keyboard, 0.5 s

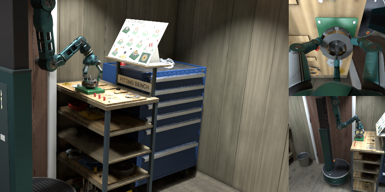R -318 460 2245, 0 100 0, -98 0 -21, 83, tips 0 -50 152, 43 25 152, -43 25 152. Base. Camera 1395, 1 24 97, 100 -6 0

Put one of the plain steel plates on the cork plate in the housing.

> f1 z6 thumb 0 -23 4 index 28 17 7 middle -29 15 7
